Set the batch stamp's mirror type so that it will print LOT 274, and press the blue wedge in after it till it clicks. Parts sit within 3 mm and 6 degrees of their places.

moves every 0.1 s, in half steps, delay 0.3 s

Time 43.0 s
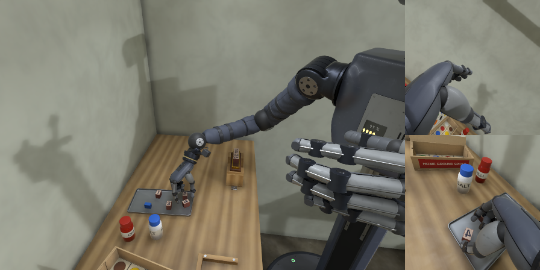C531 R482671418518593467412500452027t515517625i514577626m506543574r490540566l478539559e567618477 L535536304441515580581521555096t515512623i521394624m504394625r487393622l472396602e617608285

R500512500t500506500i501492500
R498526500500502502500
R500526500i500492500
R500518500t500505500i500492500
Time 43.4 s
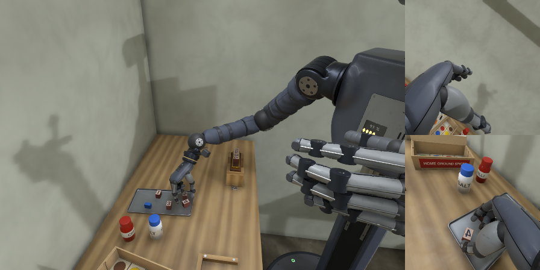C531 R482671418519593467413500451027t515518625i514576626m506543574r490540566l478539559e566618477 L535536304442515580581521555096t515512623i521394624m504394625r487393622l472396602e617608285

R500510500t499505500i500492500
R500506500t500505500i501492500
Rt500506499i501492499
Rt500504499i501494498r500500499
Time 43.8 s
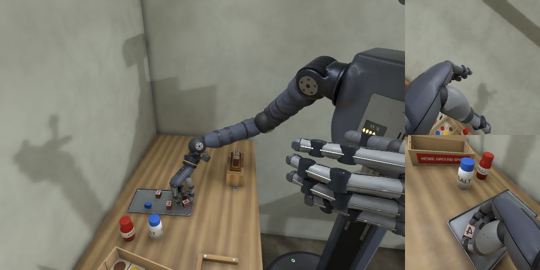C531 R482676418518593467412500452015t516524625i515566626m506543574r490540566l478539559e567619475 L535536304442515580581521555096t515512623i521394624m504394625r487393622l472396602e617608285

Rt500509497i501490496m500500498r500500497l501500498
Rt501514496i502486495m500500497
Rt501515496m500500497r500500497l501501497
Rm500500497r500500497
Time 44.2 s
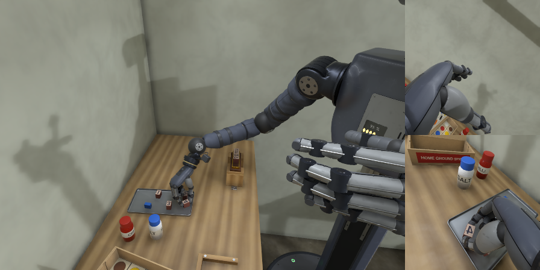C531 R482676418518593467412500452012t515526625i516562626m506543574r490540566l478539559e567620475 L535536304442515580581521555096t515512623i521394624m504394625r487393622l472396602e617608285

R502494500m500500497l501500498
R502472500m500500497r500500497l500500498
R505444503500502500500e509488516
R523422517500512500500t502514497m500500497r500501497l500500498
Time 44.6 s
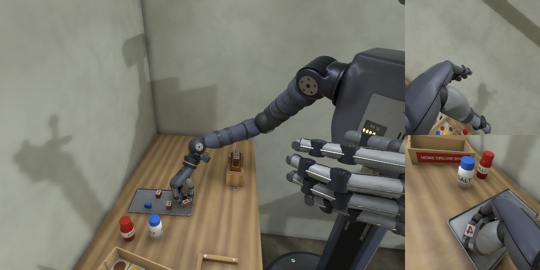C531 R482676418518593467412500452011t515527624i516561626m506544570r490540562l479540556e567620475 L535536304442515580581521555096t515512623i521394624m504394625r487393622l472396602e617608285

R544414532500522500500
R564424545500528500500m500500497r500501497l500501498
R576438554500530500500
R585452560500532500500m500500497r500501498l500501498
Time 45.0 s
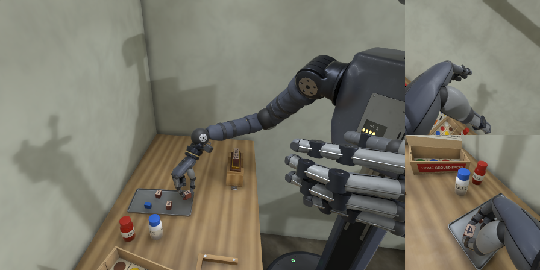C531 R485664421516593466410499457011t515527624i516561626m507544567r490540559l479540554e570617479 L535536304442515580581521555096t515512623i521394624m504394625r487393622l472396602e617608285

R588464563500532498500e629490500
R592474564498532498500e634486487
R592482564498534500500m500501499r500502499l500501500e636476479
R594488566500532500500e634466470
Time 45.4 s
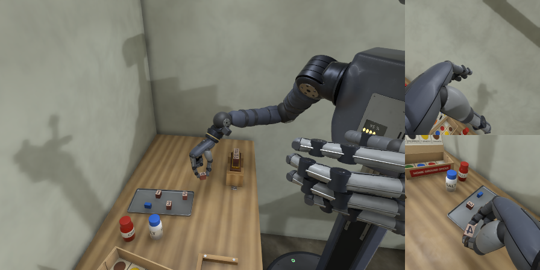C531 R501651432507593464402499479011t515527624i516561626m507544564r490541557l478541552e592613486 L535536304442515580581521555096t515512623i521394624m504394625r487393622l472396602e617608285

R594494566500530498500
R592500566500528498500
R585510560500524500500
R553522536500514500500
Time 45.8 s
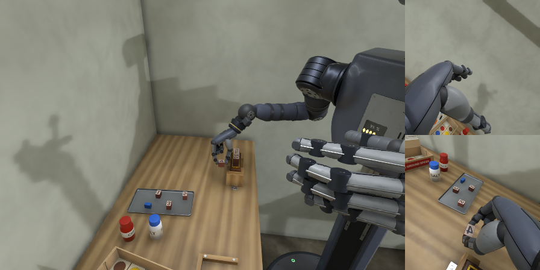C531 R521647446498593463400499503011t515527624i516561626m507545563r490543556l478542551e621609481 L535536304442515580581521555096t515512623i521394624m504394625r487393622l472396602e617608285

R519530515
R500524502
R498514500
hold
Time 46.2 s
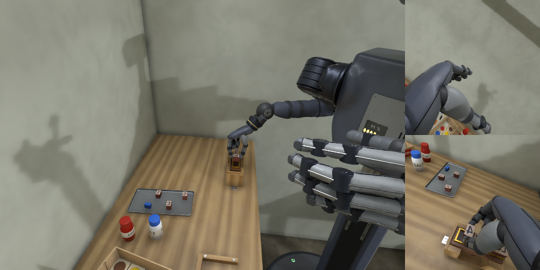C531 R535650456493593463402499517011t515527624i516561626m507545562r490543556l478542551e642599472 L536536304442514580581521555096t515512623i521394624m504394625r487393622l472396602e617608285

hold
hold
R498500500
hold
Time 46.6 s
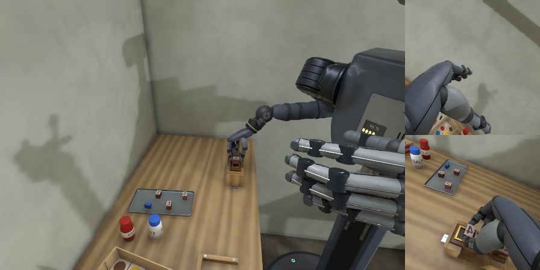C531 R535652456493593463401499517011t515527624i516561626m507545562r490543556l478542551e642600471 L535536304442515580581521555096t515512623i521394624m504394625r487393622l472396602e617608285

R499504504
R501508504500498500500
R502510502
R502512502
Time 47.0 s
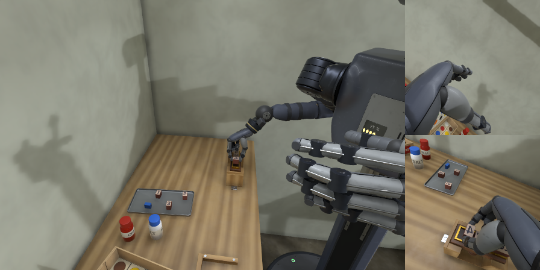C531 R535653456493593463401499517011t515527624i516561626m507545562r490543556l478542551e641600471 L535536304442515580581521555096t515512623i521394624m504394625r487393622l472396602e617608285

R502512502
R500510502
R500506502
R501504504
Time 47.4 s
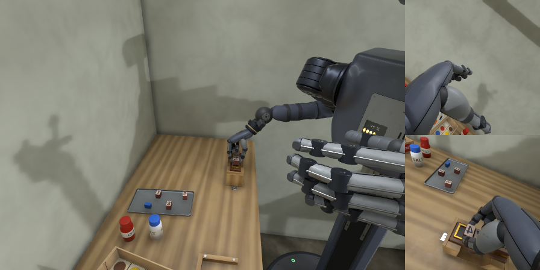C531 R535655457494593463401499516011t515527624i516561626m507545562r490543556l478542551e641600472 L535536304442515580581521555096t515512623i521394624m504394625r487393622l472396602e617608285

hold
hold
hold
Rt500507498i501493498
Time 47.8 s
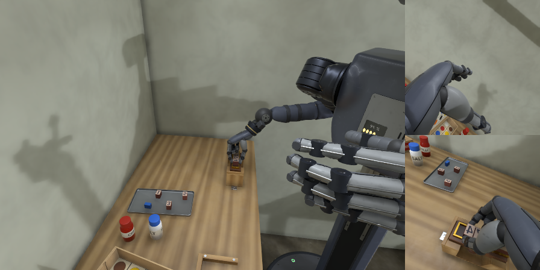C531 R535656458493593463401499516011t516527624i516561626m507545562r490543556l478542551e641600472 L535536304441515580581521555096t515512623i521394624m504394625r487393622l472396602e617608285

R500500502t499500500i499500500
Rt500498500i500502500
R500496500t500497500i500503500
R500482500t500497500i500503500
R496468499t500493500i500509500m500500502r500499502l500499501
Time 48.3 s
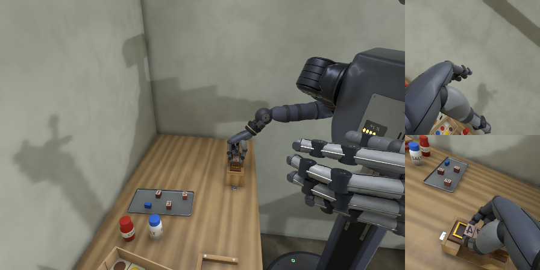C531 R535656458494593463401500516013t516526625i515562626m507545562r490543556l478542551e641600472 L535536304441515580581521555096t515512623i521394624m504394625r487393622l472396602e617608285

R481468492t500492500i500512500m500499507r500496504l501498505
R463476482498500502500t499495500m500498508r500499505l500499503
R435486471496500501500m500499507r500499503l501498505
R414494462496500501500m500500505r499501504l501499504
